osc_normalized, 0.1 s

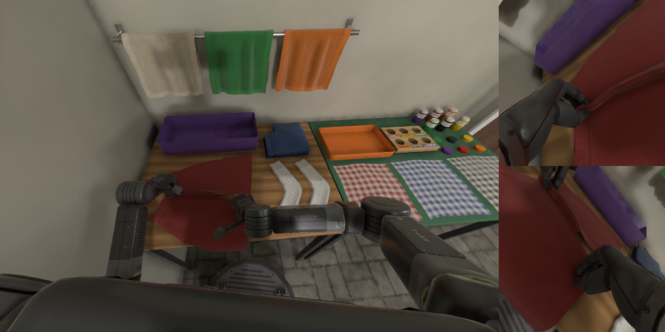R 311 64 796, 0 0 -100, 87 50 0, 3, tips 15 38 124, 21 56 125, 4 56 125, -12 56 122, -28 59 109. L 381 341 799, 1 0 -100, -99 -15 -1, 0, tips 15 -41 123, 26 -54 126, 4 -56 126, -13 -48 122, -28 -50 109. Base. Head 5 52. Camera 72 8 1419, 60 5 -80, 9 -100 0

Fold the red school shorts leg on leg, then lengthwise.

[0.047, -0.007, 0.000, -0.005, 0.001, 0.023, 1.00, 0.006, 0.038, -0.004, 0.000, -0.019, -0.006, 0.000, -0.013, -0.002, 0.000, -0.013, 0.000, 0.000, -0.006, 0.000, 0.000, 0.000, 0.000, 0.000, 0.000, 0.000, 1.00, 0.000, 0.000, 0.000, 0.000, 0.000, 0.000, 0.000, 0.000, 0.000, 0.000, 0.000, 0.000, 0.000, 0.000, 0.000, 0.000, 0.000, 0.000, 0.000, 0.000]
